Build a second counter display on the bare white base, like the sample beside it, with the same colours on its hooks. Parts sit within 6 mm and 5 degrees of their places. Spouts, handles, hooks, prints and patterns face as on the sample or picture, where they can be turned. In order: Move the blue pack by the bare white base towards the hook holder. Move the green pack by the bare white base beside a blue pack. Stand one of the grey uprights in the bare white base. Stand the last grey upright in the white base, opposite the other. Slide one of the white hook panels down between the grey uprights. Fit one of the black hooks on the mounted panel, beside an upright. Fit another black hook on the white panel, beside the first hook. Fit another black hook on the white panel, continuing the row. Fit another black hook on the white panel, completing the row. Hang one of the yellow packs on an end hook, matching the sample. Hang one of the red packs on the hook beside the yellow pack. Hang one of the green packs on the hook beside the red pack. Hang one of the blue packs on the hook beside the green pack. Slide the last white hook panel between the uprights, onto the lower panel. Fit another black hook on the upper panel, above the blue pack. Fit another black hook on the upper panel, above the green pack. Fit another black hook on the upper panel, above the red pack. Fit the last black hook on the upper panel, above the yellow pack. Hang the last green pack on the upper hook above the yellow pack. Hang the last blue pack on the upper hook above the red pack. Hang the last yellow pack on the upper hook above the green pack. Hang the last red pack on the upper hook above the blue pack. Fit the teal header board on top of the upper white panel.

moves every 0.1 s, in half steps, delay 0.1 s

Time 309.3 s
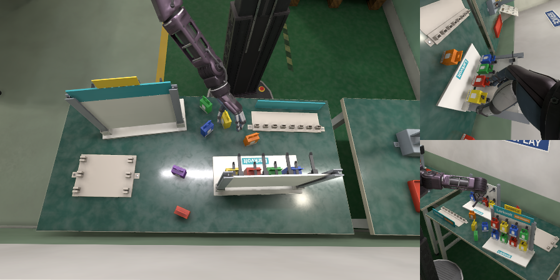C570 R521677334483585450594498465062t513504605i517580607m503577605r490578602l477579590e471589388

R474558598511530495500e481540546
R476556597509530496500i500503498
R476556597509528496500i500505498
R476556599511528495500t500507501i500505499m500498500
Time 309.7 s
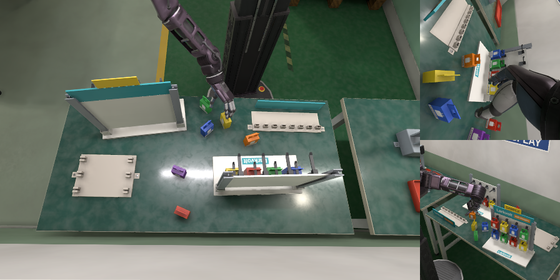C570 R516688353477588459585498447065t513501604i517579607m503578605r490578602l477579590e468596396

R476554597511528495500t500514501i500501500m500496500
R479548592509528496500t501516500i500498500m500496500
R481544586509524496500t500495499i501502499m500502500e506528507
R487534569507520496500t500489499i501502498
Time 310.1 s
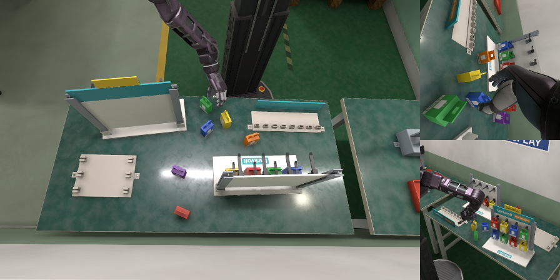C570 R511698372473592470573499432051t513513605i517579607m504575605r490578602l477579590e468601399

R492524550506514498500i500501499
R494514526i500498499m500501500
R499506511i500497500
hold
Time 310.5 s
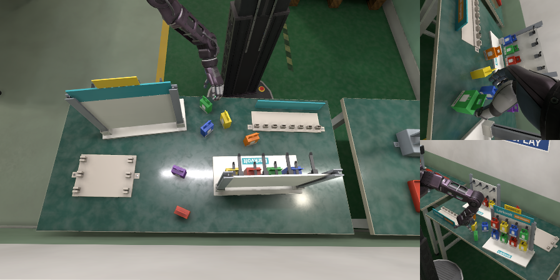C570 R510701379472593474569500427065t513501604i518579605m503578605r490578602l477579590e469604400

hold
Ri500499500
hold
hold
R501500498
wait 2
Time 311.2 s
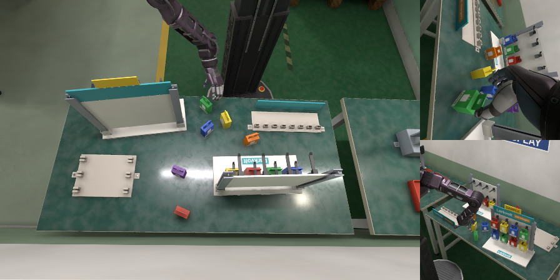C570 R510702379472593474569500427064t513501604i518578605m503578605r490578602l477579590e469604400

hold
R496522493
R488544487
R483560484
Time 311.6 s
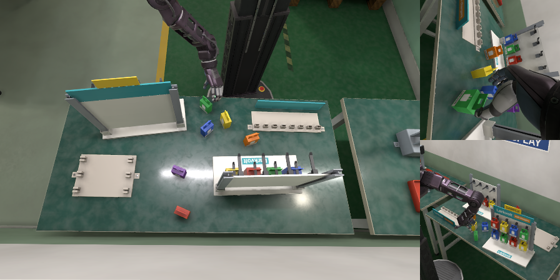C570 R508706377472593474569500428064t513501604i518578605m503578605r490578602l477579590e470606399

R483562482499502498500
R486556485
R489544488
R494524493
